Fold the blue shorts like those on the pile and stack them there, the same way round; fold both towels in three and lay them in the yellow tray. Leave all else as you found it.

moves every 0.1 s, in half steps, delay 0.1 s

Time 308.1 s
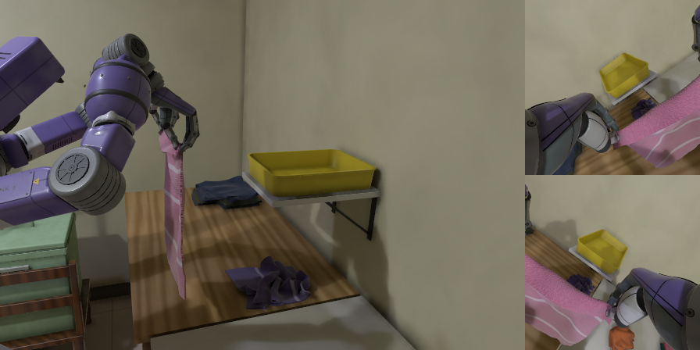C518 R451556468499600500593501537000t516544622i521559626m504555624r487551621e428558402 L430556520499600500407500463000t517456622i521440626m504445625r487449622e368557551

B501527499
B501530499
B501533499
B500534498
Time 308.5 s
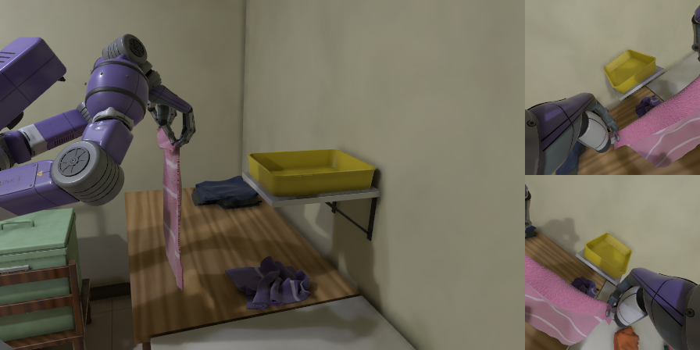C518 R447556478499600500593501537000t516544622i521559626m504555624r487551621e424558412 L426556531500600500407500463000t517456622i521440626m504445625r487449622e365557561

B500537498
B500539498
B501540498
B501540498
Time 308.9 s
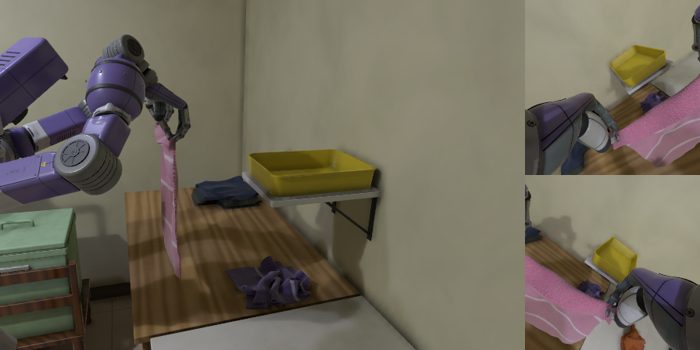C518 R442556492499600500593501536000t516544622i521559626m504555624r487551621e418558426 L421556545500600500407500464000t517456622i521440626m504445625r487449622e360557575

B501541498
B501540498
B501539498
B500538499
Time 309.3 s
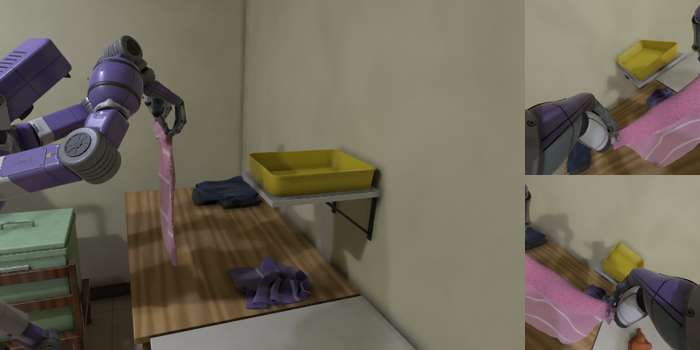C518 R436556509499600500593501536000t516544622i521559626m504555624r487551621e411558445 L415556562500600500407500464000t517456622i521440626m504445625r487449622e354557594

B500537499
B500536498
B501533498
B501530499
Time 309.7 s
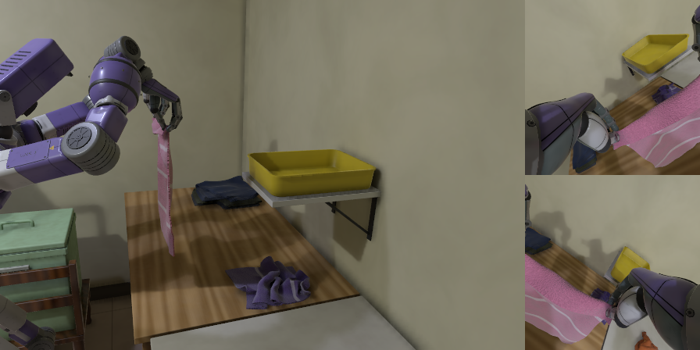C518 R431556521499600500593501535000t516544622i521559626m504555624r487551621e407558455 L411556574500600500407500465000t517456622i521440626m504445625r487449622e350557605

B501527499
R502500498 B500524499
B500521499
B500517499
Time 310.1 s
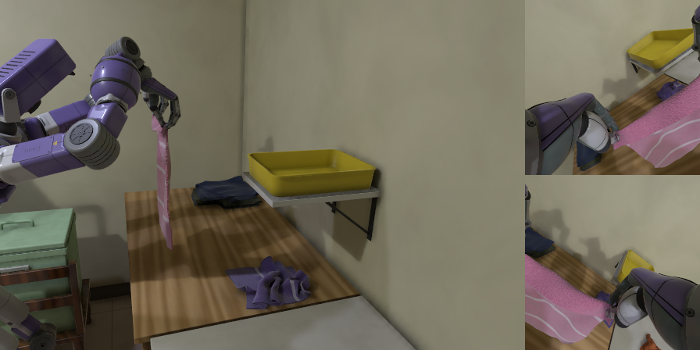C518 R428556531499600500594501535000t516544622i521559626m504555624r487551621e403558466 L407556584500600500406500465000t517456622i521440626m504445625r487449622e347557616

B500513499
B500509500
hold
hold
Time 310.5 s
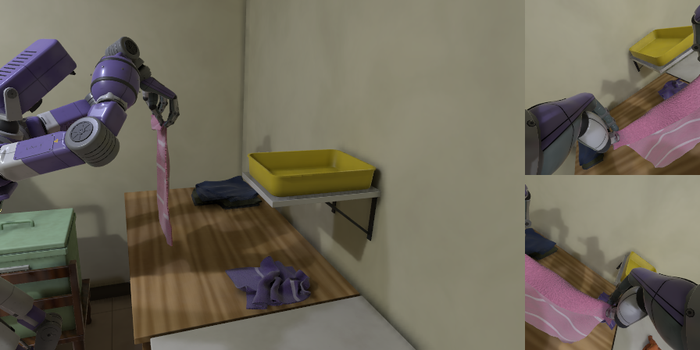C518 R426556536499600500594501535000t516544622i521559626m504555624r487551621e400558471 L406556589500600500406500465000t517456622i521440626m504445625r487449622e345557621

hold
hold
hold
hold
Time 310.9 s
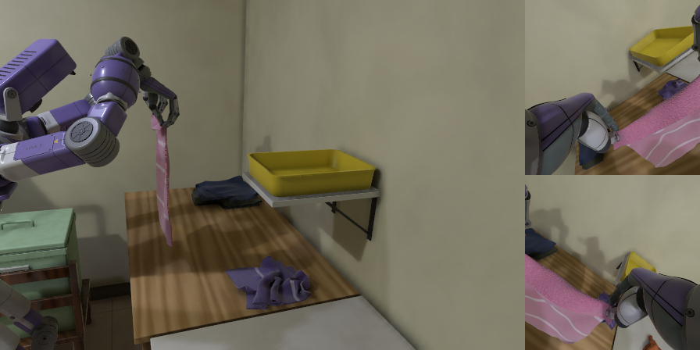C518 R426556535499600500594501535000t516544622i521559626m504555624r487551621e400558471 L406556589500600500406500465000t517456622i521440626m504445625r487449622e345557622

hold
hold
hold
hold
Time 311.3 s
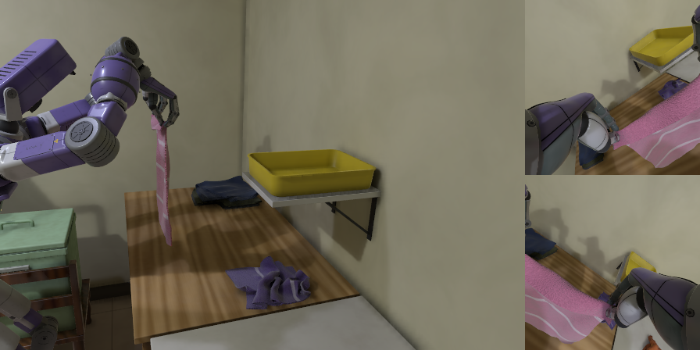C518 R426556536499600500594501535000t516544622i521559626m504555624r487551621e400558471 L406556589500600500406500465000t517456622i521440626m504445625r487449622e345557622

hold
hold
hold
hold
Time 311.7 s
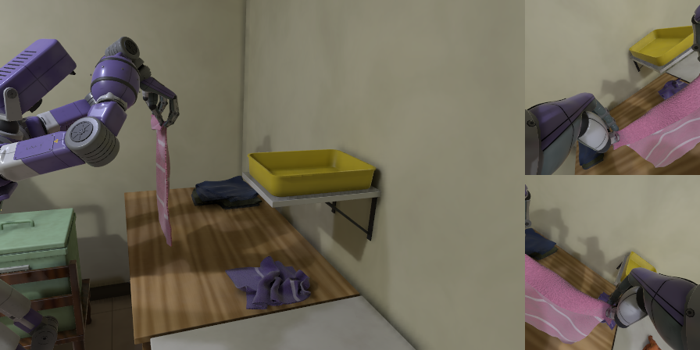C518 R426556536499600500594501535000t516544622i521559626m504555624r487551621e400558471 L406556589500600500406500465000t517456622i521440626m504445625r487449622e345557622

hold
hold
R494500499501500496500 L494500499501500496500
R488502498504500489500e497498478 L488502498504500489500e482498517
R481502495506500485500e495494464 L481504497506500485500e469494525
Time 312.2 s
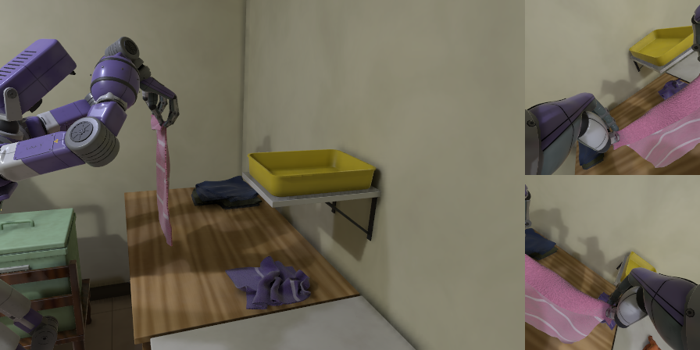C518 R426556536500600500594500535000t516544622i521559626m504555624r487551621e400558471 L405556589501600501406501465000t517456622i521440626m504445625r487449622e344557622

R477502493508500483500e492492459 L477504495506500483500e460490530
R473504494509500478500e489492455 L473504496507500479500e458492531
R471506496509500476500e487490455 L471504496509500476500e458492529
R471506494509500476500i499471486e485488456 L471506494509500476500e456490527
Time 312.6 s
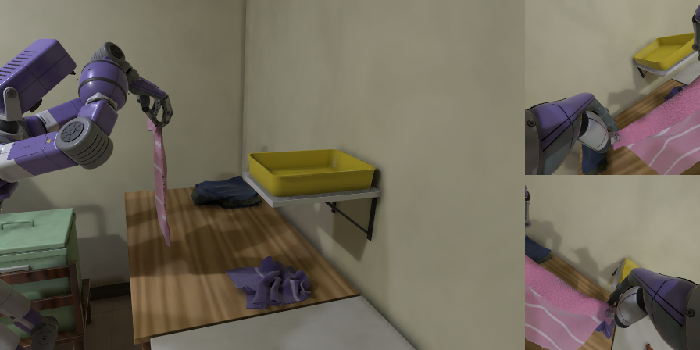C518 R422557535513599505593486535000t516544622i521559626m504555624r487551621e399556463 L402557588513599505407514465000t517456622i521440626m504445625r487449622e337556628

R471504494509500478500e486486458 L473506494509500476500e453490525
R473506494509500478500e484488462 L473506494509500476500e455492525
R473506494509500478500e489494469 L473506496507500479500e463500520
R475506496507498481500 L477504495505500481500e474502514
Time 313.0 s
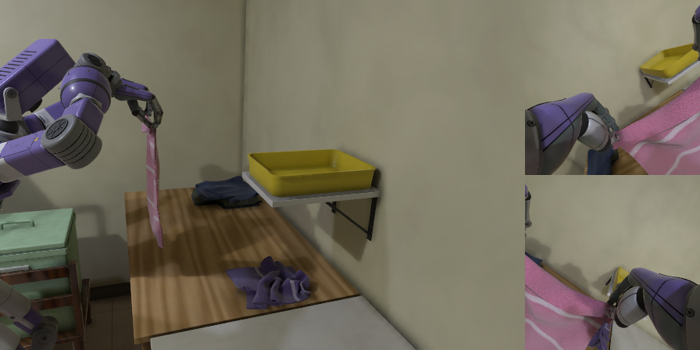C518 R416558534530595511589468533000t516545622i521560626m504555624r487551621e396554454 L396558587530595512412533467000t517455622i521439626m504445625r487449622e328554633

R479506497508498483500 L481506497506500485500i498530486e483506511
R485504496506500487500 L490502498
R490502498503500491500 L496502499502500498500
R494502499 Lm500513493
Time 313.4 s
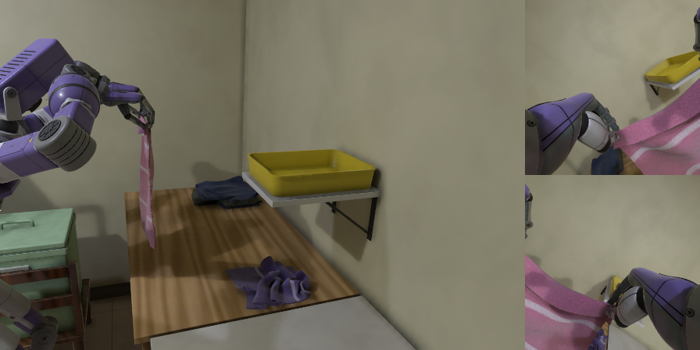C518 R412559533542589516584455531000t516545622i521560626m504555624r487551621e395554451 L393559587541590515416543468000t517455622i522439626m504445625r487449622e324555636

R498500500500500498500
R500500500
Lt504464477r500501500
hold
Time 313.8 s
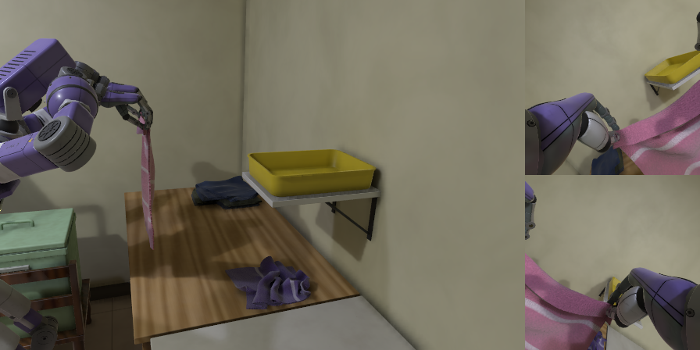C518 R412559533544588517583453531000t516545622i521560626m504555624r487551621e395554451 L393559587541590515416544468000t518455622i522439626m501447624r487450622e324555636

hold
R500500498 Li497531485m504510495
L500500498
hold
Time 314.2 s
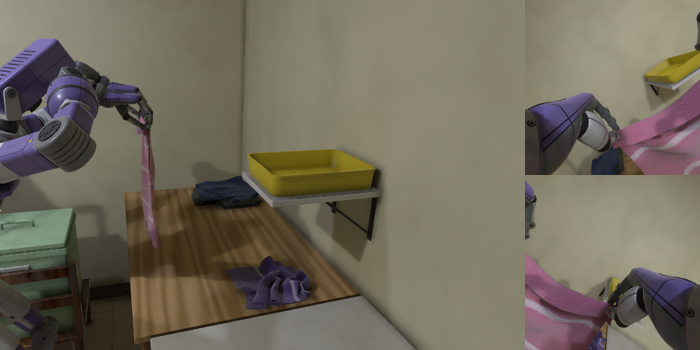C518 R412559533544588517583453531000t516545622i521560626m504555624r487551621e395554450 L393559587541590515416543468000t518455622i522439626m504447624r487450622e324555635

Lm500511494
hold
hold
hold
